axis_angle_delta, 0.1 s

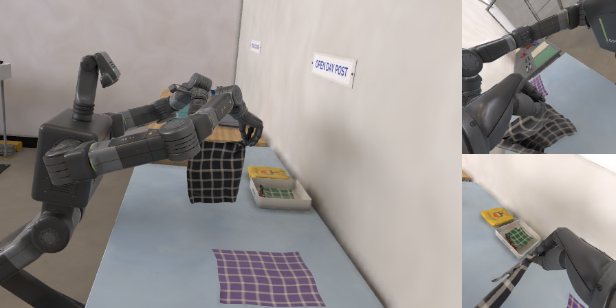R 601 94 302, 2 30 -95, 92 37 13, 0, tips 12 42 124, 22 51 126, 4 49 125, -13 47 122, -27 49 110. L 403 96 302, -1 -21 -98, 4 98 -21, 0, tips 15 -41 125, 21 -52 126, 4 -49 126, -13 -47 121, -28 -49 109. Base. Camera 358 -1380 674, 12 95 -28, 99 -10 10

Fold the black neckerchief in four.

right position: 0.0 3.8 -0.2; rotation: 0.71 -0.68 -0.21 0.2; thumb: 0.4 1.7 -0.6; index: -0.2 -1.1 -0.5; middle: 0.0 -0.4 -0.2; ring: 0.0 0.0 0.0; little: 0.0 0.0 0.0
left position: 0.0 3.7 -0.2; rotation: 0.98 0.18 0.01 0.7; thumb: 0.2 -1.8 -0.7; index: -0.1 1.2 -0.4; middle: 0.1 0.4 -0.2; ring: 0.0 0.0 0.0; little: 0.0 -0.1 0.0
base: 0.0 0.0 0.0
